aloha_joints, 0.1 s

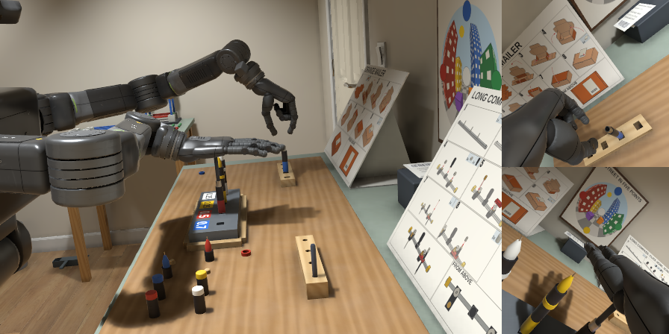R joints 93 24 -92 116 21 -92 93, 538 -16 98, 47 0 -88, 88 0 47, 29, tips 55 104 74, 26 143 97, 4 153 102, -18 145 97, -40 123 85. L joints 96 46 -74 78 67 -74 32, 643 294 141, 0 0 -100, -100 0 0, 13, tips 15 -27 124, 15 -67 125, 7 -43 74, -10 -40 66, -21 -39 59. Torso joints 231. Base. Camera 581 -996 371, -2 97 -24, 100 0 -10
[1.674, 0.803, -1.286, 1.370, 1.175, -1.297, 0.554, 0.14, 0.015, -0.027, 0.124, 0.015, -0.067, 0.125, 0.007, -0.043, 0.074, -0.010, -0.040, 0.066, -0.021, -0.039, 0.059, 1.615, 0.412, -1.603, 2.027, 0.362, -1.599, 1.615, 0.31, 0.055, 0.104, 0.074, 0.026, 0.143, 0.097, 0.004, 0.153, 0.102, -0.018, 0.145, 0.097, -0.040, 0.123, 0.085, 0.231, 0.000, 0.000, 0.000]

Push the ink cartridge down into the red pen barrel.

[1.674, 0.800, -1.286, 1.364, 1.175, -1.297, 0.552, 0.14, 0.015, -0.027, 0.124, 0.015, -0.066, 0.125, 0.007, -0.044, 0.074, -0.010, -0.040, 0.065, -0.021, -0.040, 0.059, 1.572, 0.410, -1.633, 2.015, 0.308, -1.583, 1.634, 0.30, 0.055, 0.104, 0.075, 0.026, 0.143, 0.097, 0.005, 0.153, 0.102, -0.017, 0.145, 0.097, -0.039, 0.123, 0.085, 0.231, 0.000, 0.000, 0.000]
